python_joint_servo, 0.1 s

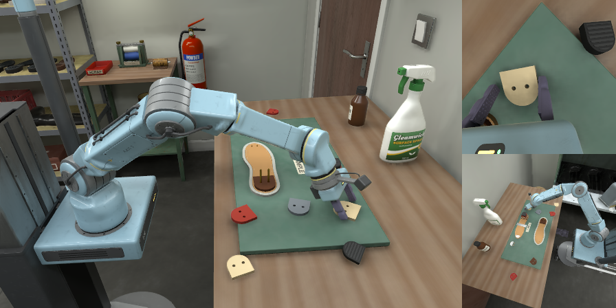R joints 34 50 40 83 125 -51 83, 724 -168 31, 43 -29 -85, -56 -83 0, 70. Torso joints 572. Base. Camera 456 -762 584, 0 85 -52, 100 -3 -4
arm.servo_j([0.587, 0.869, 0.701, 1.440, 2.178, -0.882, 1.443])
arm.gripper.move(0.070)
torso.move(0.572)
base.move(0.000, 0.000, 0.000)

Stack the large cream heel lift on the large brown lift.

arm.gripper.move(0.048)
